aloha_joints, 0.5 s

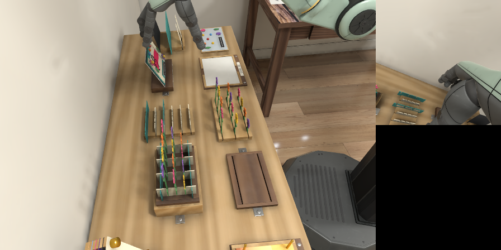R joints -15 27 101 -9 -92 11, 697 149 311, 0 0 -100, 100 0 0, 115, tips 19 -13 148, 27 125 149, 5 126 150, -16 126 145. Torso joints 785. Base. Camera 522 702 658, 18 -63 -75, -98 -21 -6
[-0.256, 0.479, 1.763, -0.153, -1.611, 0.200, 1.00, 0.019, -0.013, 0.148, 0.027, 0.125, 0.149, 0.005, 0.126, 0.150, -0.016, 0.126, 0.145, 0.785, 0.000, 0.000, 0.000]

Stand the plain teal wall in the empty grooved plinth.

[-0.258, 0.475, 1.775, -0.155, -1.618, 0.200, 1.00, 0.019, -0.013, 0.148, 0.027, 0.125, 0.149, 0.005, 0.126, 0.150, -0.016, 0.126, 0.145, 0.785, -0.010, 0.000, 0.000]
